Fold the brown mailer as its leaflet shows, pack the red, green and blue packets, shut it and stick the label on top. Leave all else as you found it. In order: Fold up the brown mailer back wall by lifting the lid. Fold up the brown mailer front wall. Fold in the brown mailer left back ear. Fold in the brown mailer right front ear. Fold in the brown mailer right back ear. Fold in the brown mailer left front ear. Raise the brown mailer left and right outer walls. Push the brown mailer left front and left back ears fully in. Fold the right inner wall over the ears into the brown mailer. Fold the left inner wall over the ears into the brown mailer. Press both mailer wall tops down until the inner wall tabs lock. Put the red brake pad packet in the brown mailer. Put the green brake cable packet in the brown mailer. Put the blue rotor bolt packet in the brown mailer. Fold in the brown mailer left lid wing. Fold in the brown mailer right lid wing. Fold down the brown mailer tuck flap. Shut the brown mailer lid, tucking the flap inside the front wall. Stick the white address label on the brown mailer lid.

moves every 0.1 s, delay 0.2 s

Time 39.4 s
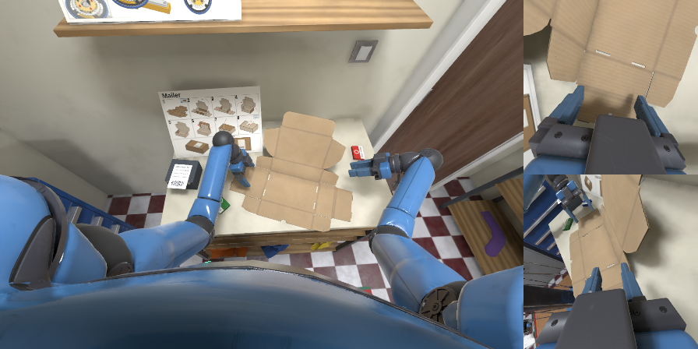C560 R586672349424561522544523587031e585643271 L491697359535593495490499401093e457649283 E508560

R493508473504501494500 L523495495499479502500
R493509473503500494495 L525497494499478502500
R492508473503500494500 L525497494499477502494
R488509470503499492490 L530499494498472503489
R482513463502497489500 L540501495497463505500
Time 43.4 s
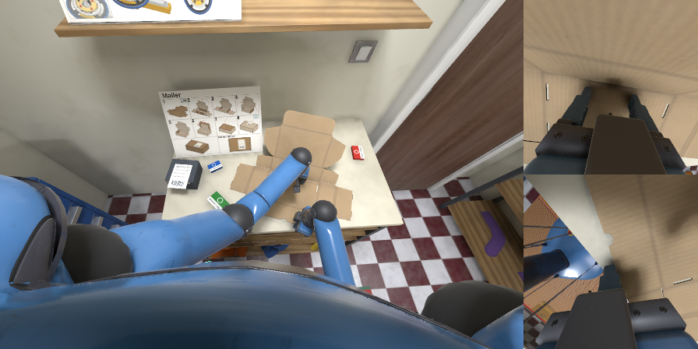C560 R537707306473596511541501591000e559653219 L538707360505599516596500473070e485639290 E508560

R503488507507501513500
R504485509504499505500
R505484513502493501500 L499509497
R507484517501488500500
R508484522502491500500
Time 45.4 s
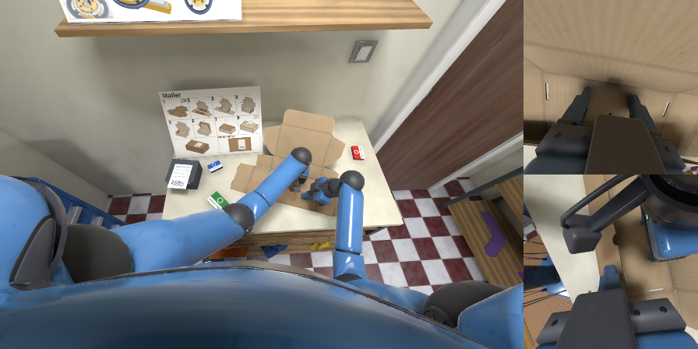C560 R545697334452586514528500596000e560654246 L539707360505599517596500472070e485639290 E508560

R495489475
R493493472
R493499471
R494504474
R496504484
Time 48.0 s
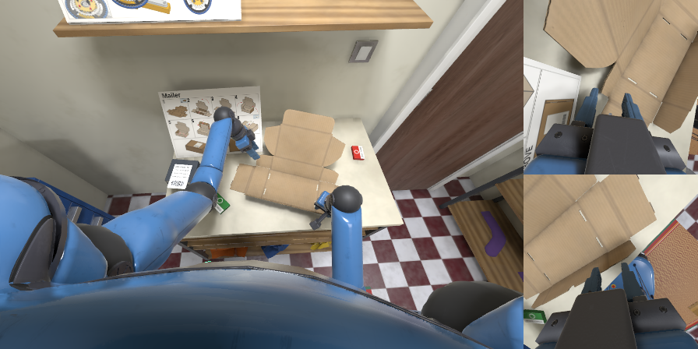C560 R559683314504597523571513431038e558654223 L495689383550586491504488401045e458635308 E508560

R512508493507546512500
R507505495504529507500
hold
hold
hold
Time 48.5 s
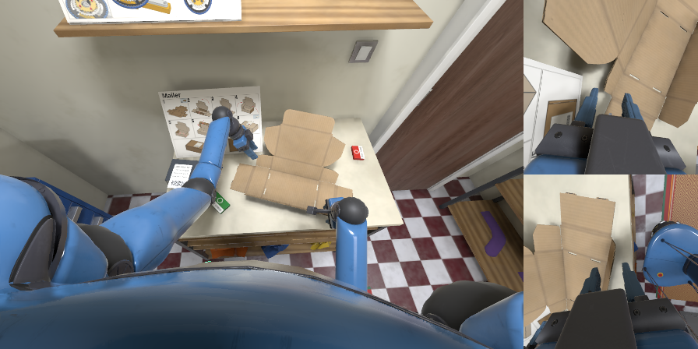C560 R564686312507595529507529404041e557653217 L495689384550586492503489401045e458635308 E508560

R507505496503521506504
R511507494506539510500
R508505495504528507500
hold
hold
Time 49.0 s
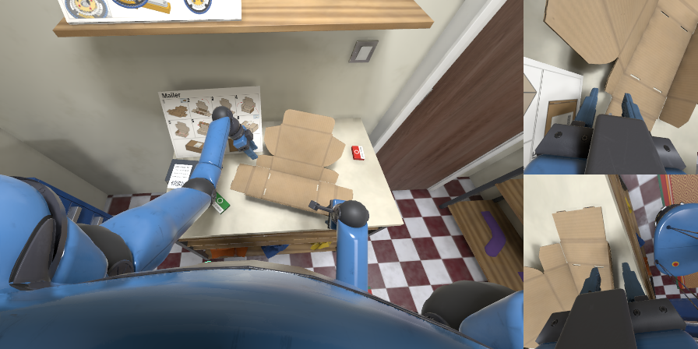C561 R566688311509595531472532410043e556652214 L495689383550586492503488401045e458635307 E508560

hold
hold
hold
hold
hold
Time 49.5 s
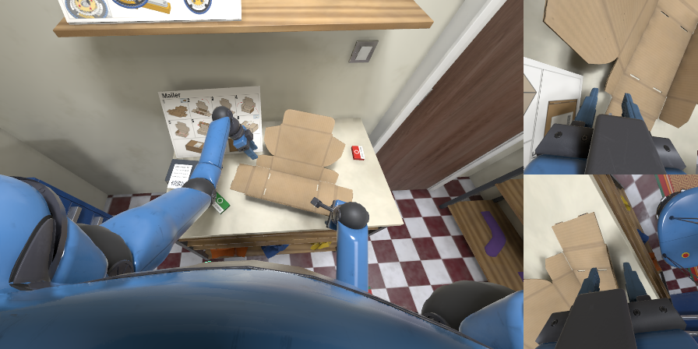C561 R566688311509595531469532411045e556652213 L495689383550586492503488401045e458635307 E508560

R503512502501500500500 L507510499498500501500
R504524506503500499500 L513521499496500501500
R505528508504500499500 L515525498496500501500
R505525507503499500460 L514523497497499501460
R504514505498497500460 L508512496502499500460
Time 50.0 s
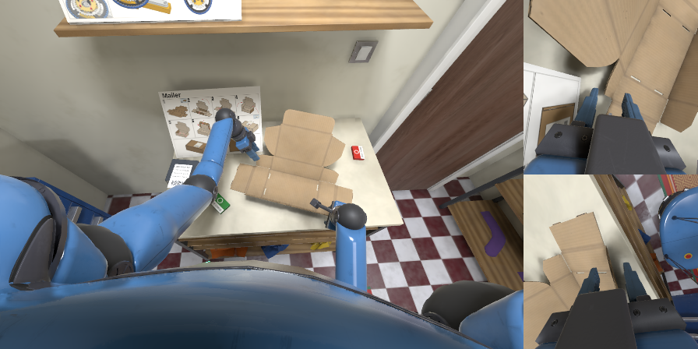C560 R567694313510594533469535412045e556652213 L498695384549586488503484401045e460631312 E508560

R503503505493493499460 L501501492506500499460
R502497509492480495463 L497495481505500499500
R502496513493468492500 L496494472502498499460
R501497513495468492500 L499496475500490501500
R500497511497473493500 L503499482500481502500
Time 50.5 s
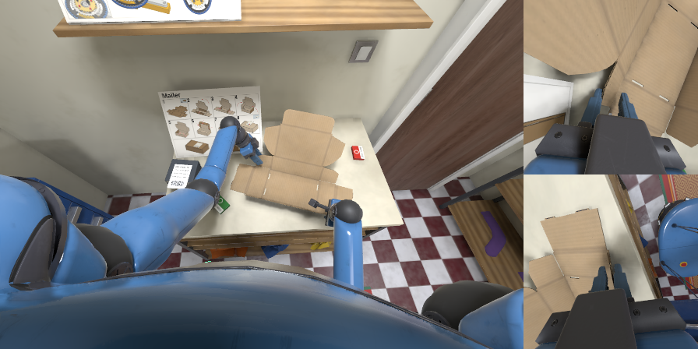C561 R568698318508596528491528405007e556654222 L500698378550586493504489401018e459640301 E508560

R499498509498475493500 L505500487501476503500
R498499509499476494500 L505500487501475503500
R497499508499476494500 L506500488501475503500
R496498508499476494500 L507500489500475503500
R495499507498476494500 L508500489500475503500
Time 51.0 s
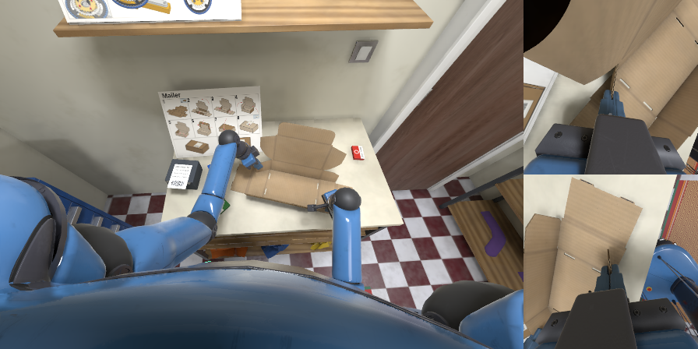C560 R567697324508596526543521412006e557655229 L500697370545588512542491410002e458649281 E508560

R494499507498477494500 L509500489501476503500
R494500506499477493500 L510500490501476503500
R493500506499476493500 L511501492500476503500
R492499505498476494500 L512501492500476503500
R492499505498477494500 L512501492500476503500
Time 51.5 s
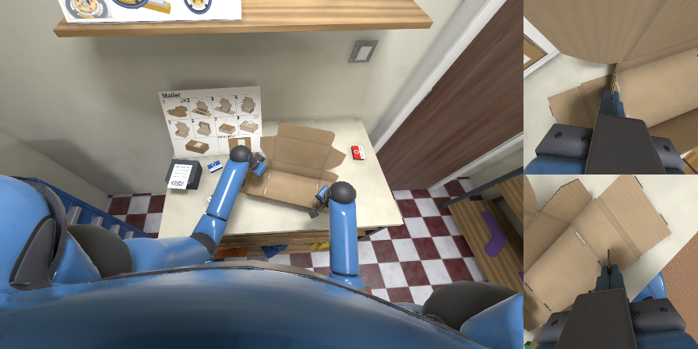C561 R564696328508596526580510440006e558655233 L504696365529590533580496440002e460652270 E508560

R491501504499477494500 L512501494500476503500
R491501502499476494500 L513501496500476503500
R491501501499476494500 L513501496500477503500
R490501501498475494500 L514502496500476503500
R488502500498470492500 L517502498500469504500
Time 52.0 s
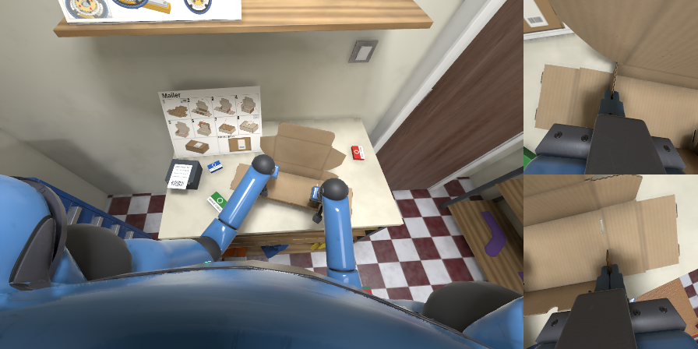C560 R559695330508596526598497482006e558655235 L510696362506590543599502483002e465652271 E508560

R486502499498467491500 L519502500500465504500
R490502498499475493500 L515502500500474503500
R496501499500489498510 L507501499499490501510
R505499500505513504506 L495500498498514498500
R513497500509533509522 L485498497497535496526
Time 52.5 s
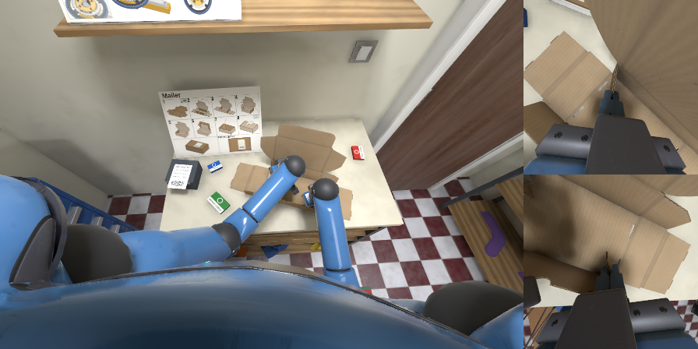C561 R552696329508596526593484532006e558655234 L517697363478589541594507534002e477646279 E508560

R517497496509540511500 L480498498498543495500
R517498494509540512520 L481498502498541495534
R516500494507536512500 L484499505498537495500
R514501495505529510500 L488500506499531496500
R509502497503517506500 L494501504500519498500
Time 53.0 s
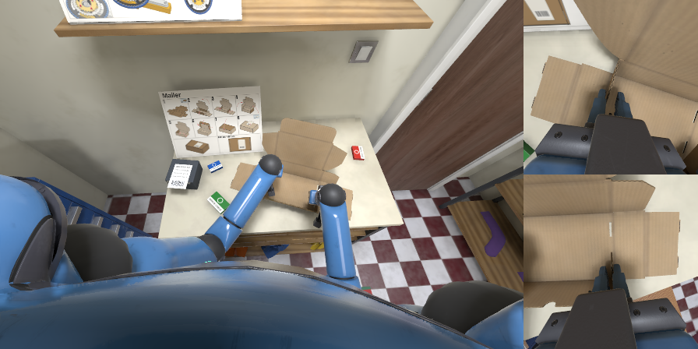C560 R560695329510593534596501471016e559654228 L510695364512591540596500471034e463652271 E508560

R504502498
hold
R501500498
hold
hold
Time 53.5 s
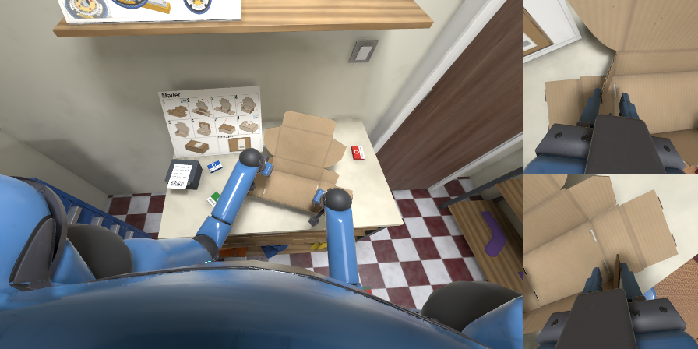C561 R562695328510593536587509452036e558654226 L506695365524590536587497450036e461652271 E508560

L501500499
hold
hold
R502481497497498502500 L495481490500498499500
R504464498494494503503 L488464482499494498500
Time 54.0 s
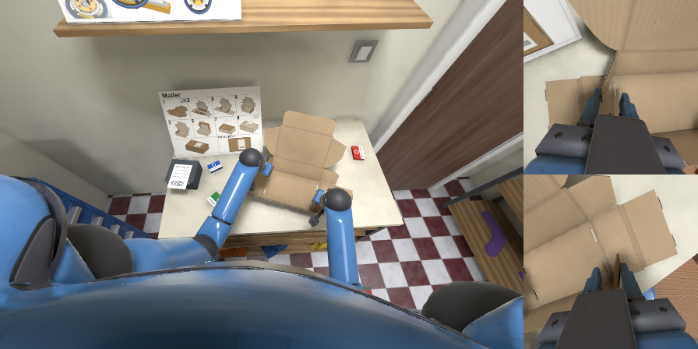C561 R562695328510593536587509452036e558654226 L506695365523590536587497450036e461652271 E508560

R512472510496481504500 L486471477496483494500
R520489522500469504500 L488486477494473491503
R522499524503469504500 L491496480494471491500
R519504521503473503500 L494502484495474492500
R517505519504475502500 L494504486496477493500
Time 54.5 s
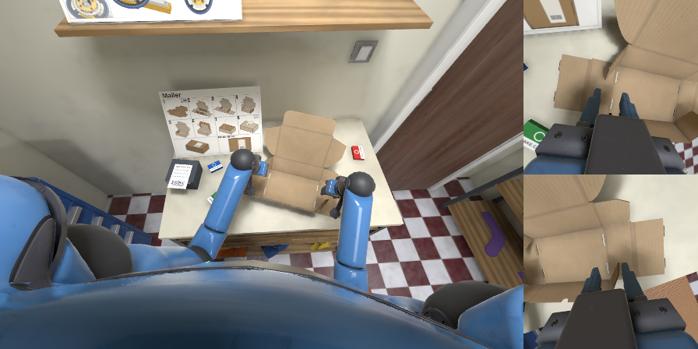C560 R569684335491594533598514488039e559655240 L500683355522590537597483484036e457654262 E508560

R517505519504474503503 L493504485496476492500
R522507525505466504500 L491504480494467489500
R527508531506458504500 L489505477492460487503
R526507527506463504500 L491505480493464489500
R520506520505471503503 L494505484495472492500
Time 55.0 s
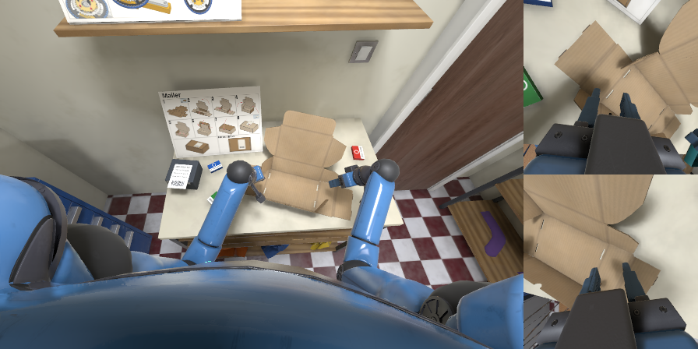C560 R580687349465590527586519548042e570651261 L495685345517591539585467541042e452655253 E508560

R517506517504475502500 L495504485496476493500
R515504514504478502500 L494503484496475492503
R509502508503487501500 L490505480494467489500
R504501502501496500500 L489506477493462487500
L494504484495474492500
